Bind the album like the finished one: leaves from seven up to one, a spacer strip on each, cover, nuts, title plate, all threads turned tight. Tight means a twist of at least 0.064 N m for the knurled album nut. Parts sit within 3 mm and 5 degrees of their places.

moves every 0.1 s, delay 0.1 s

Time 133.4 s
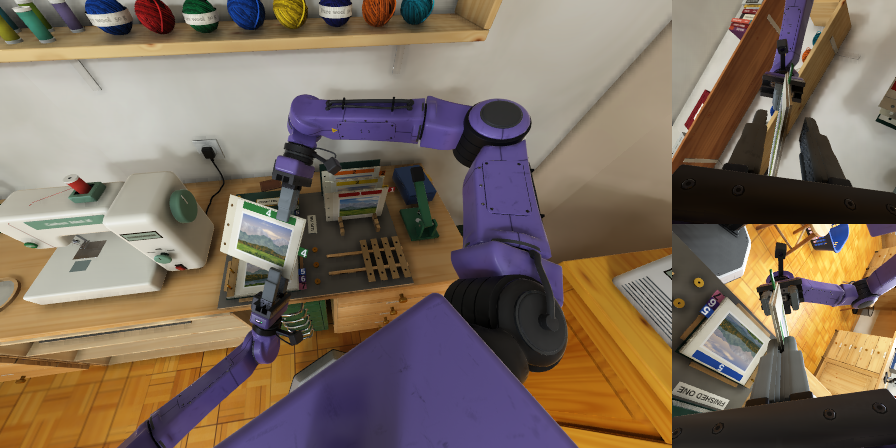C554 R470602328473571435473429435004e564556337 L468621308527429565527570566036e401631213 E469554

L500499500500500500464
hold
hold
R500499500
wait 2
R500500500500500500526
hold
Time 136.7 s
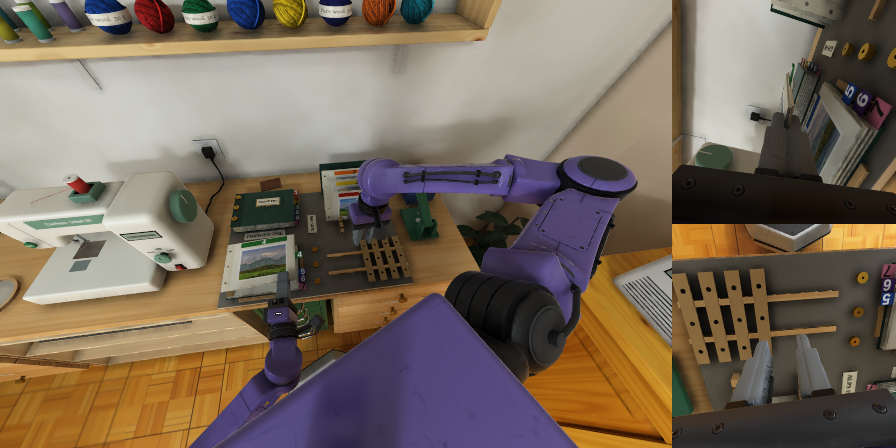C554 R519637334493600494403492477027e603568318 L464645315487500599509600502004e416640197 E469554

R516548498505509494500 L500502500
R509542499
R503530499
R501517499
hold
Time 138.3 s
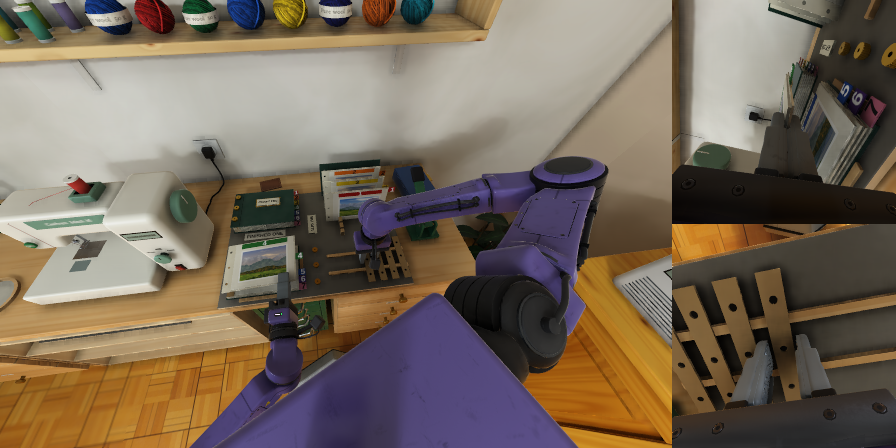C554 R524662334500600500401500487027e599571321 L464646314487500599509600501004e416640197 E469554

hold
hold
R500500500500500500485
hold
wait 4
R500494500
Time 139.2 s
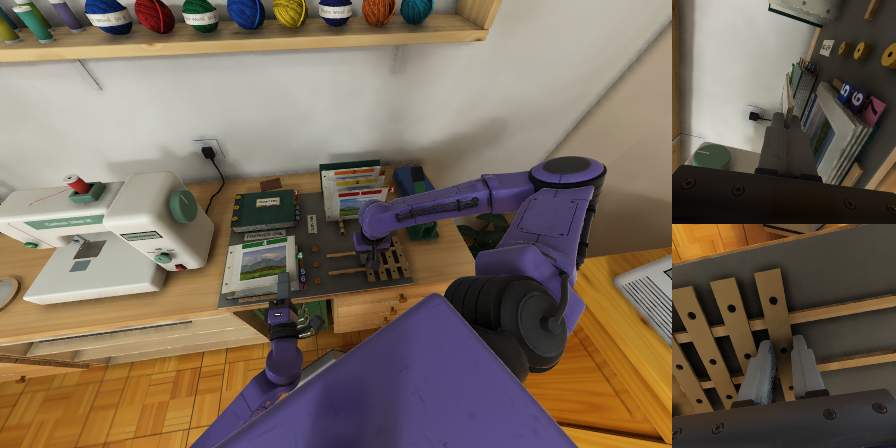C554 R524662334500600500401500487020e599571322 L464646315487500599509600501004e416640197 E469554

R500486500
R500470500
R499457500
R496446499
R489444498
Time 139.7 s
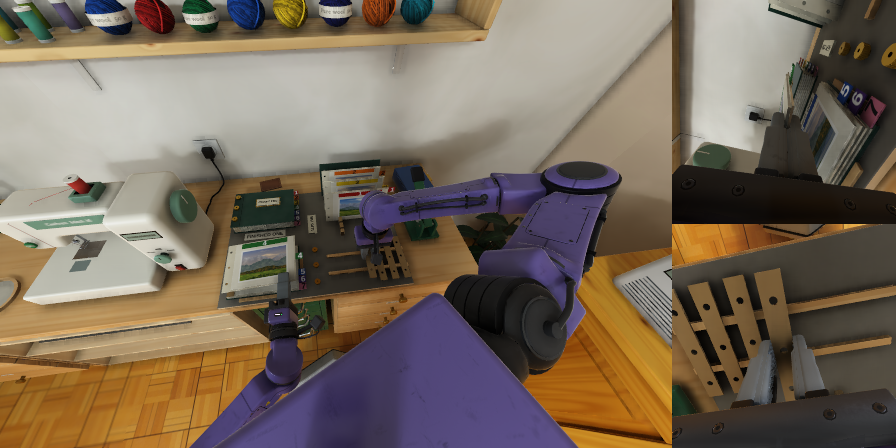C554 R524653334500600500401500487020e602571319 L464646315487500599509600501004e416640197 E469554

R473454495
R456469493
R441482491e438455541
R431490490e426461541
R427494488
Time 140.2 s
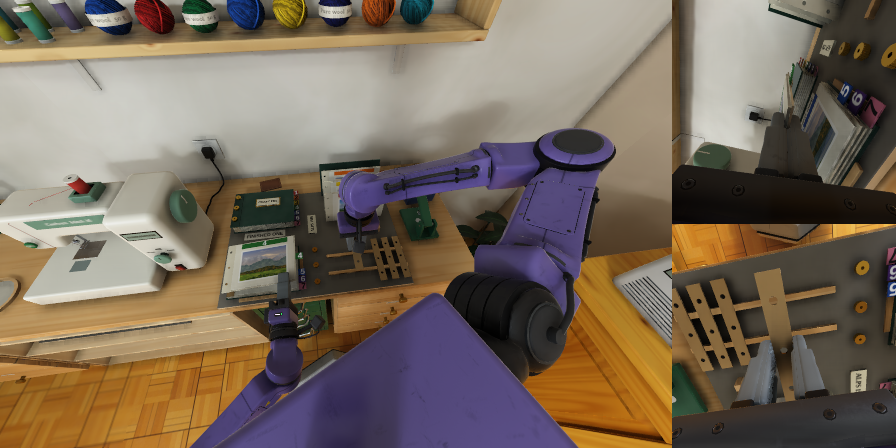C554 R510638332501600501401501487020e593561325 L464646315487500599509600501004e416640197 E469554

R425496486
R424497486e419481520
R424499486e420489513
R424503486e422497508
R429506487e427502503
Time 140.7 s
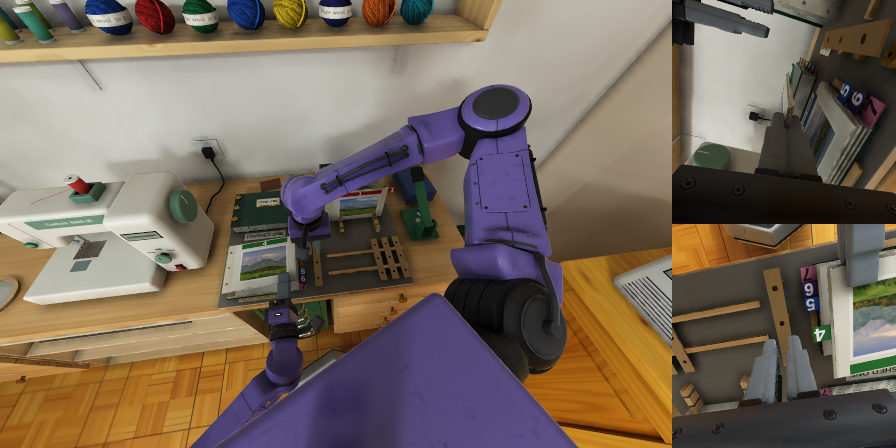C554 R481637328501600500401501487012e561550337 L464647315487500599509600501004e416640197 E469554

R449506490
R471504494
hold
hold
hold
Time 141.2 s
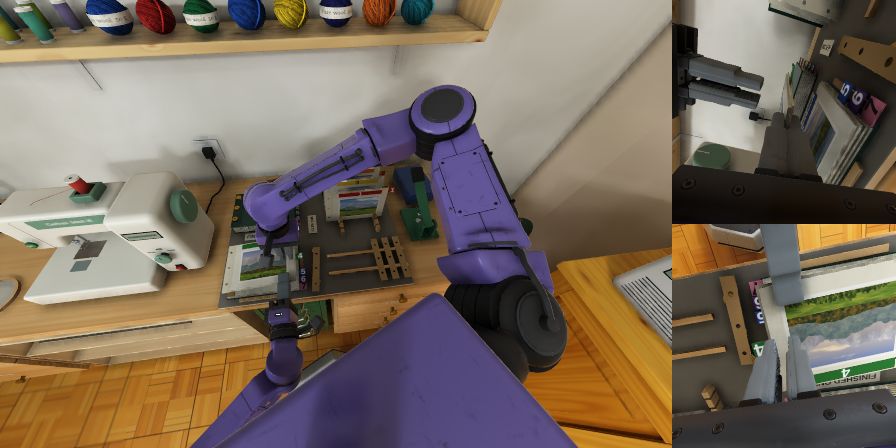C554 R466639325501600500401501487012e542551337 L464647315487500599509600501004e416640197 E469554

hold
R510500501500502500515
R522500503500504500500
R539501507500506500500e538499501
R550505509500508500500e548501500
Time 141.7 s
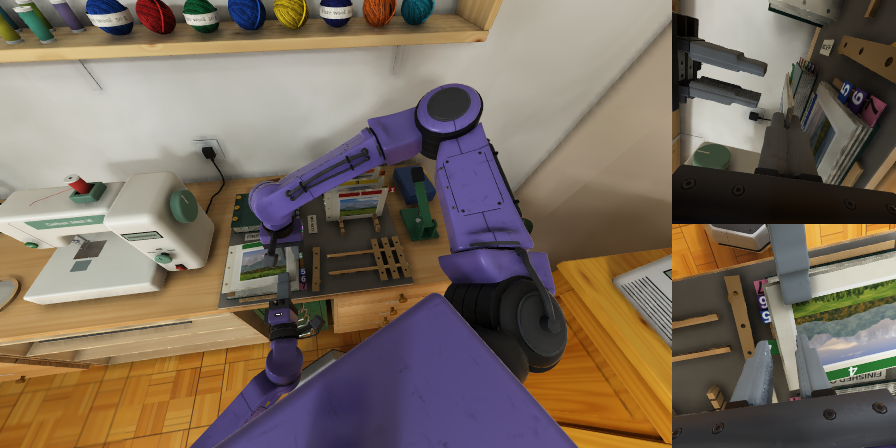C554 R469639325500600500401500489027e544550337 L464647315487500599509600501004e417640197 E469554

R546518508500507500500e541508501
R534531505499506500500e526515503
R519539502e508520505
R508540501e498521506
R503529500
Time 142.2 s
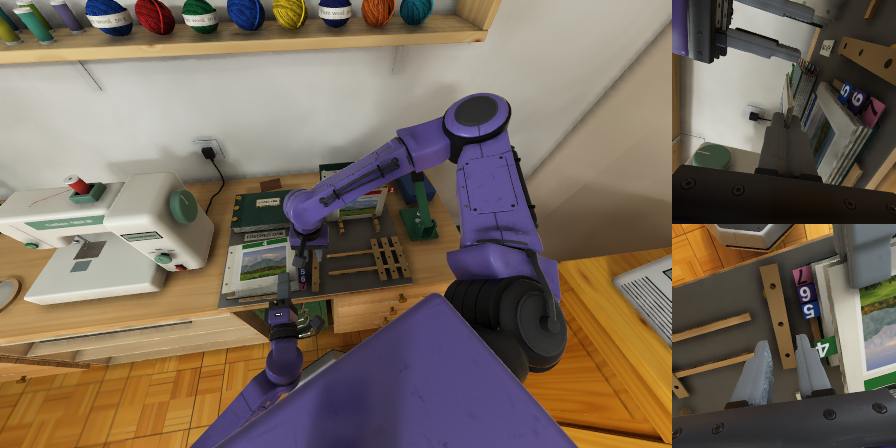C554 R483648328500600499400500497027e557554338 L464647315487500599509600501004e416640197 E469554

hold
hold
hold
hold
R499505500
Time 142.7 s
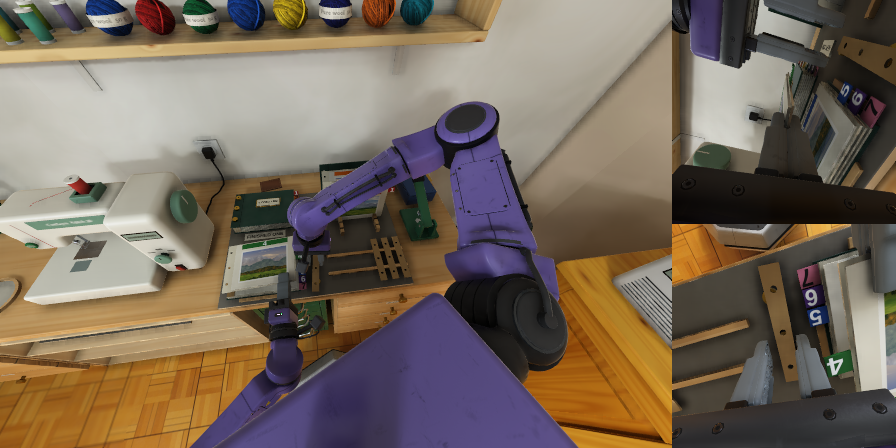C554 R484654328500600500400500497027e556558339 L464647315487500599509600501004e416640197 E469554

R500511499 L500500500
R500517499
R500520499
R500519500
R500515500
